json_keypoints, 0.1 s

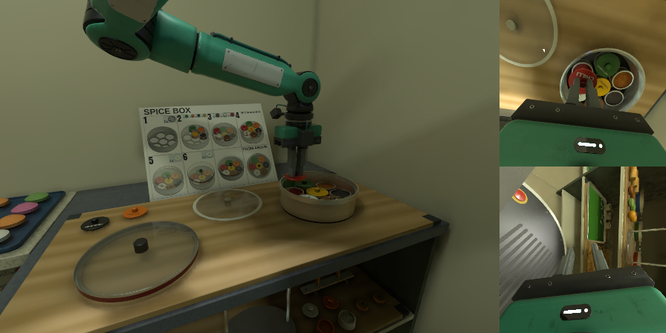R 52 96 519, 22 81 -55, 29 48 83, 34. L 512 322 926, 0 1 -100, 66 -75 -1, 13. Base. Camera -72 239 1127, 89 32 -31, 34 -94 -2
{"right": {"points": [25.7, -0.8, 585.2, 43.8, 83.0, 496.9, 59.4, 109.3, 541.9]}, "left": {"points": [511.5, 320.5, 1046.1, 522.4, 309.6, 926.0, 501.0, 334.1, 926.2]}, "base": [0.0, 0.0, 0.000]}

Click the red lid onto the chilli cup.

{"right": {"points": [25.6, -0.9, 585.1, 43.7, 82.9, 496.8, 59.3, 109.3, 541.8]}, "left": {"points": [511.9, 320.6, 1046.2, 518.5, 314.5, 926.1, 505.4, 329.6, 926.3]}}
